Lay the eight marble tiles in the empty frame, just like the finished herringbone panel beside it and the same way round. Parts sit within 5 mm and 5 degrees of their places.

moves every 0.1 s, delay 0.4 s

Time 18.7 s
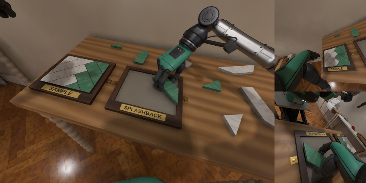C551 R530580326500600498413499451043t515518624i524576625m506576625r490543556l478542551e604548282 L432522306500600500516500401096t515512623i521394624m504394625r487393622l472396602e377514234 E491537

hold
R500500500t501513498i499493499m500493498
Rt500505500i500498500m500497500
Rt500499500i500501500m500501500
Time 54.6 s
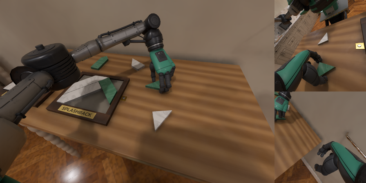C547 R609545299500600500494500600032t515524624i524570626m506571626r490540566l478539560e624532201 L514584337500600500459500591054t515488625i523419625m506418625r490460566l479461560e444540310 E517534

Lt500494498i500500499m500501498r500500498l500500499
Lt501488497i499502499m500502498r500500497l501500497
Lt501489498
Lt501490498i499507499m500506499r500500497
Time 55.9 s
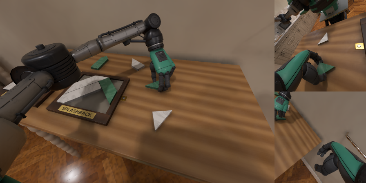C547 R609545299500600500494500600032t515524624i524570626m506571626r490540566l478539560e624532201 L514584337499600500459499591037t515479624i524428625m506427625r490460559l479460554e444539310 E517534

L495474500500495500500
L489475501500488500500
L483480502501481500500r499499499
L479486503501477501500e461494495
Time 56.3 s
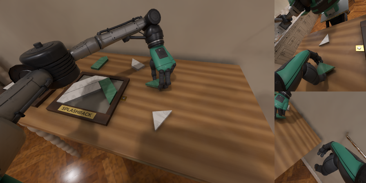C547 R609545299500600500494500600032t515524624i524570626m506571626r490540566l478539560e624532201 L514579337499600500458499591037t515479624i524428625m506427625r490459557l478459552e444538310 E517534

L476492503501474501500e457495492
L474495503501472501500
L473498503501470501500
L472499503501469501500
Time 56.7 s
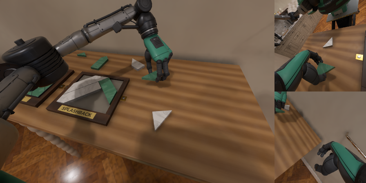C547 R609545299500600500494500600032t515524624i524570626m506571626r490540566l478539560e624532201 L508571338499600501439498579037t515479624i524428625m506427625r490458556l478458551e433535310 E517534

L472500503500469501500
L473499503500470501500
L473499504500470502500e465494479
L473499504500469502500
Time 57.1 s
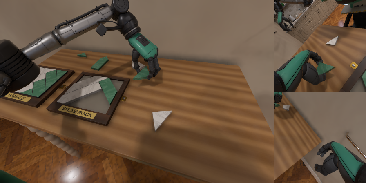C547 R609545300500600500494500600032t515524624i524570626m506571626r490540566l478539560e624532201 L497570340496600502412496548037t515479624i524428625m506427625r490458556l478458550e415535304 E517534

L472500503500469502500
L472501503500469502500
L473503503500471502500
L475506503500472502500
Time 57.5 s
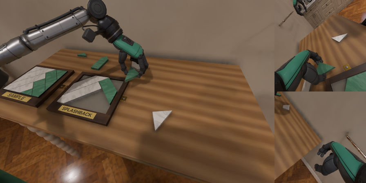C547 R609545299500600500494500600032t515524624i524570626m506571626r490540566l478539560e624532201 L486570341494600500400494507037t515479624i524428625m506427625r490458556l478458550e400533296 E517534

L480511503500477501500
L486516502500484501500
L492516501500491501500
hold
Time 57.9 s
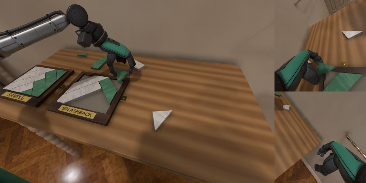C547 R609545299500600500494500600032t515524624i524570626m506571626r490540566l478539560e624532201 L475571342492600498406491467037t515479624i524428625m506427625r490458556l478458550e391533287 E517534

hold
hold
L500500499
L500502500500499500500
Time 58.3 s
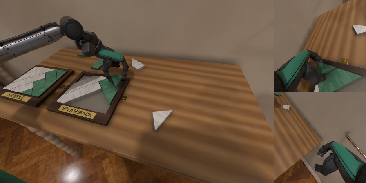C547 R609545299500600500494500600032t515524624i524570626m506571626r490540566l478539560e624532201 L471577342491600496413491452037t515479624i524428625m506427625r490458556l478458550e388534284 E517534

L500504500
L500505500
L500505499
L500505500
L500504500
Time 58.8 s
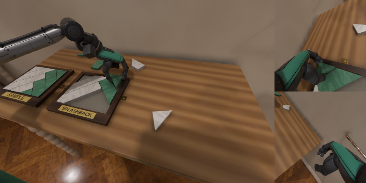C547 R609545299500600500494500600032t515524624i524570626m506571626r490540566l478539560e624532201 L472577342491600496413491451037t515479624i524428625m506427625r490458556l478458550e388534284 E517534

hold
hold
hold
Lt501495499i499503499m500503499
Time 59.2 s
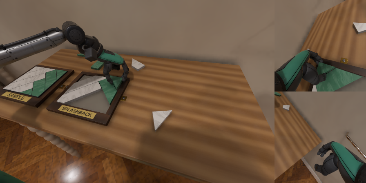C547 R609545299500600500494500600032t515524624i524570626m506571626r490540566l478539560e624532201 L472580342491600496413491451037t515479624i524428625m506427625r490458556l478458550e388534284 E517534

Lt499500500i500501500m500501500
Lt500501500i500499500m500499500
Lt500501500i500498500m500498500
Lt500501500i500497500m500497500
Lt500502500i500496500m500496500
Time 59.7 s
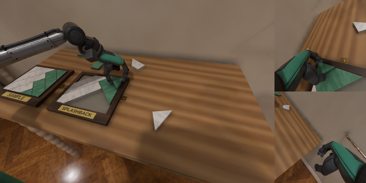C547 R609545299500600500494500600032t515524624i524570626m506571626r490540566l478539560e624532201 L472580342491600496413491451038t515481624i524428625m506427625r490458556l478458550e388534284 E517534

Lt500503500i500496500m500496500r500500503l500502504
Lr500501504l500501503
Lr500502507l501502506
Lr500501504l501501503
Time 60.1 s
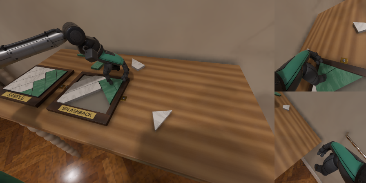C547 R609545299500600500494500600032t515524624i524570626m506571626r490540566l478539560e624532201 L472580342491600496413491451043t515482624i524424625m506424626r490458556l478458550e388534284 E517534

L500495499t500494500i500506500m500506500r500501506l501501505
L500487499t500489500i500511500m500512500
L503480496500495500500t500505500i500495500m500496500r500500502l500500502
L509479490500486499500r500500501l500500501
